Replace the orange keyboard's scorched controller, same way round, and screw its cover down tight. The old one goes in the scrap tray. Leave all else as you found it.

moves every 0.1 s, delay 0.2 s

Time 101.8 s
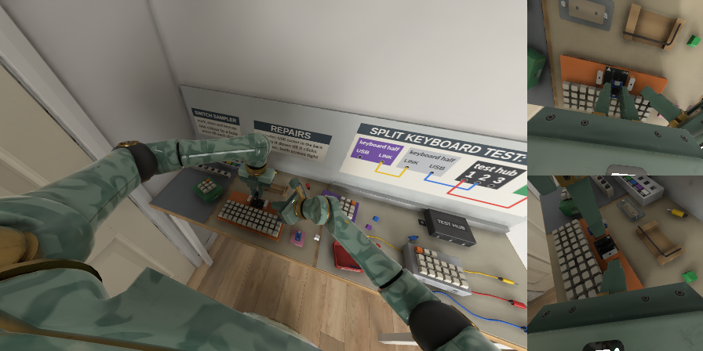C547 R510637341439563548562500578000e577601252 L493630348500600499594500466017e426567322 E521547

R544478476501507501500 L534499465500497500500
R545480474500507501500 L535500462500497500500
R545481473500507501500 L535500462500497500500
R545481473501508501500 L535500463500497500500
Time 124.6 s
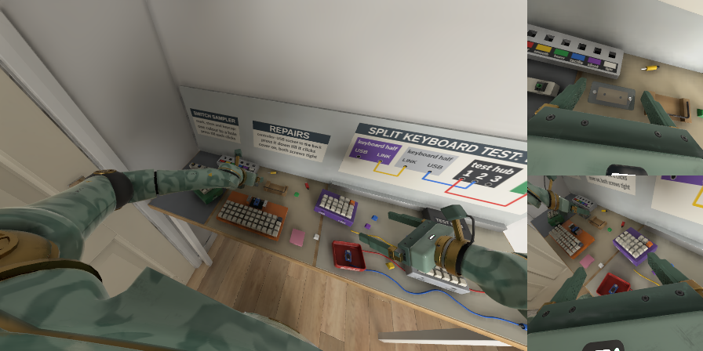C547 R572607305457558569585500553109e622580200 L483641382524570567594499466098e411578311 E521547

L500509500
L500506500
hold
hold
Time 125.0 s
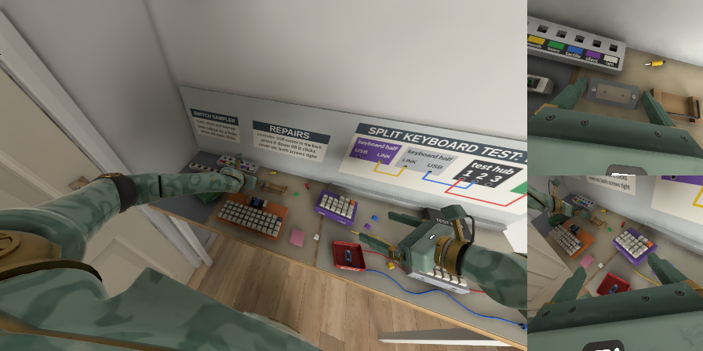C547 R572607305457558569585500553109e622580200 L483646382524571567594500466098e413580310 E521547

hold
L500499499500500500486
hold
L500500500500500500494
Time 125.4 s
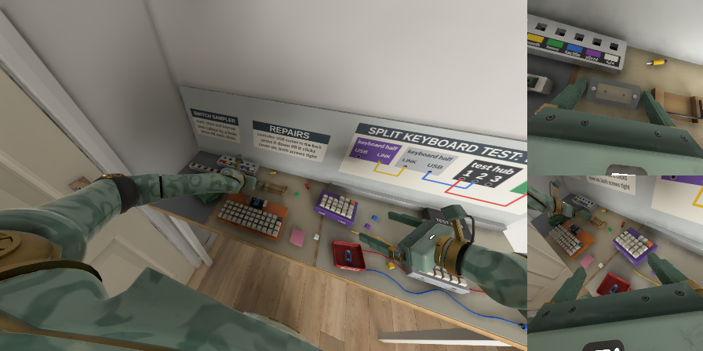C547 R572607305457558569585500553109e622580200 L483646382524571567594500466098e413581310 E521547

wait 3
L500499499
L500497499
L500494500
L500492500
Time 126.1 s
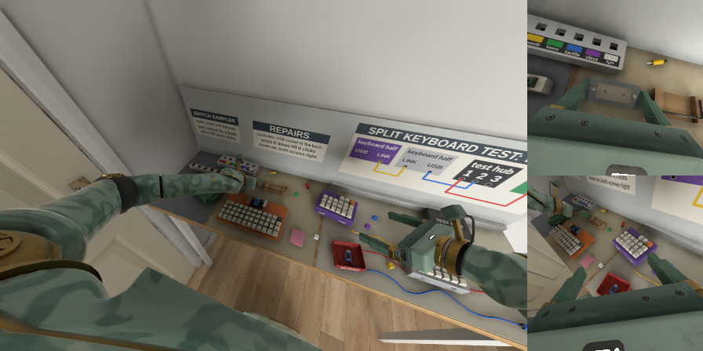C547 R572607305457558569585500553109e622580200 L484646382524571567594500466088e413581310 E521547

L499493500
L499495500
L500497500
L500498500
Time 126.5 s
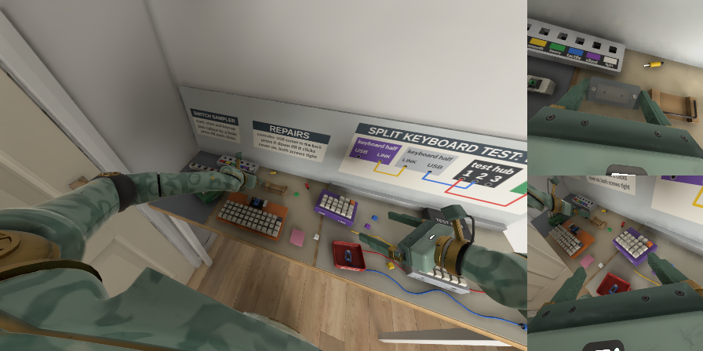C547 R572607305457558569585500553109e622580200 L483643382524571567594500466088e412579311 E521547

hold
L500499500
hold
hold
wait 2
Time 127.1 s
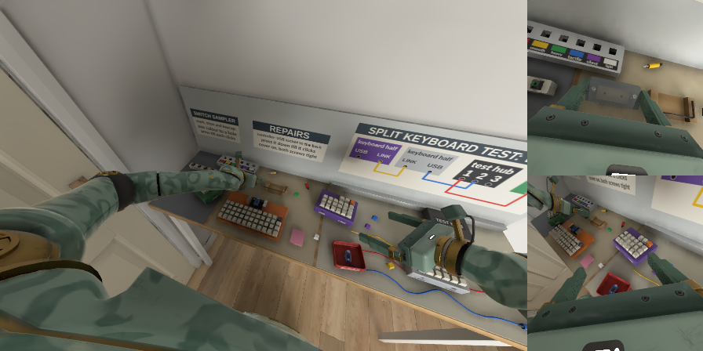C547 R572607305457558569585500553109e622580200 L484643382524571567594500466088e412579311 E521547

hold
L500494498
L501488496
L502482490
L504480483
L507487472
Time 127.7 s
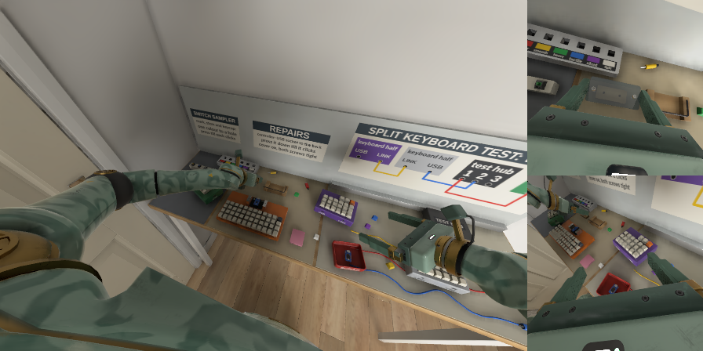C547 R572607305457558569585500553109e622580200 L484639380523571567594500466088e411578311 E521547

L511496461
L512499456
L512500457
L510502463
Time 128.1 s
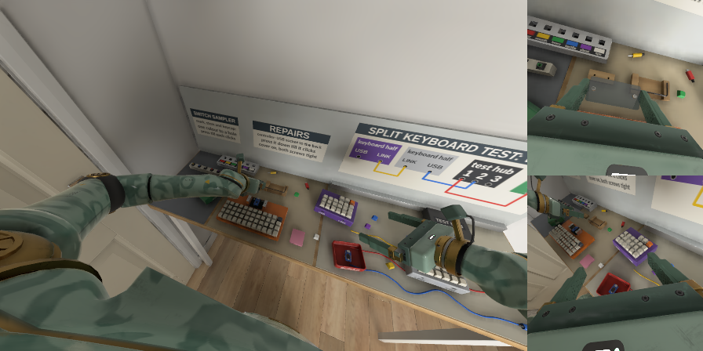C547 R572607305457558569585500553109e622580200 L488635366524571567594500466088e408579309 E521547

L508503471
L505504482
L502504492
hold
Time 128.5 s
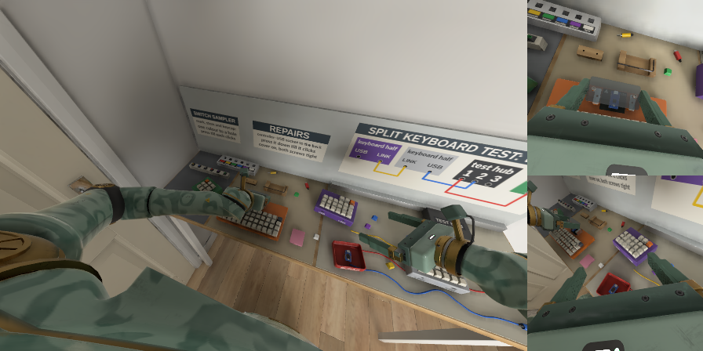C547 R572607305457558569585500553109e622580200 L492636352524571567594500466088e408584305 E521547

L500501499
hold
hold
hold
hold
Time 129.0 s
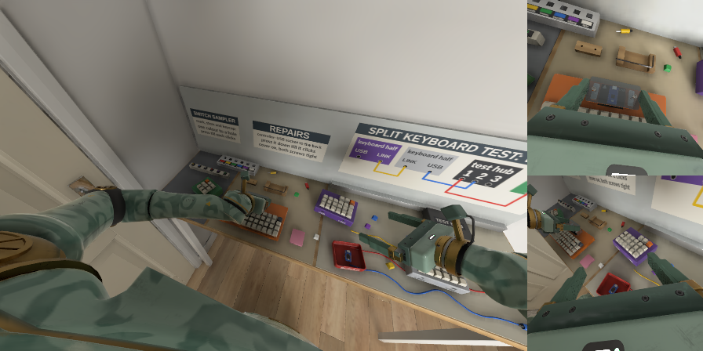C547 R572607305457558569585500553109e622580200 L492637350524571567594500466088e409585304 E521547

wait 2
L500501500
L500502500500501500500
L500502500
L500502500
L500502500
L500502500
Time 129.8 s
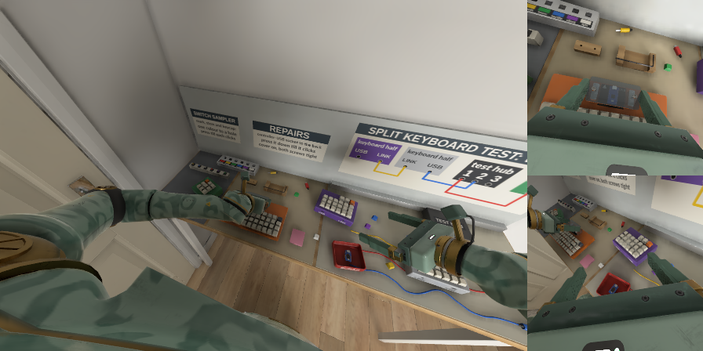C547 R572607305457558569585500553109e622580200 L492638351524571566594500466088e409585304 E521547

L500502499
L500502499
L500502500
hold
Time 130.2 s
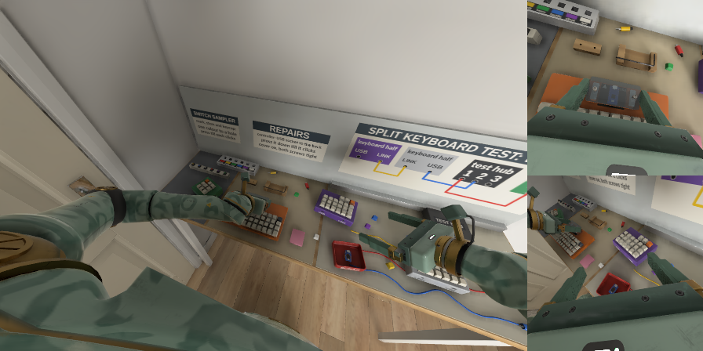C547 R572607305457558569585500553109e622580200 L492639351524571566594500466088e409585304 E521547

hold
hold
hold
hold
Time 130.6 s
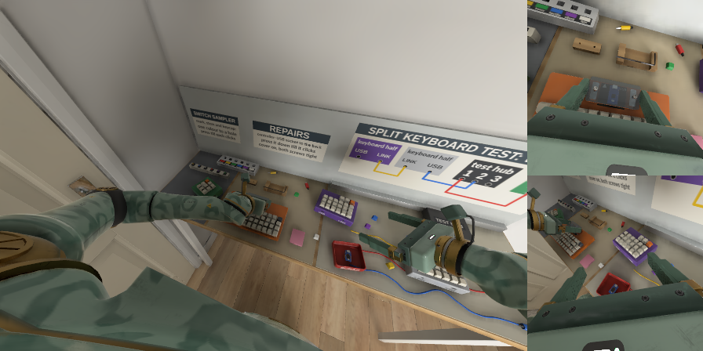C547 R572607305457558569585500553109e622580200 L492639351524571566594500466088e409585304 E521547

hold
L500498499
L500497499
L500496500
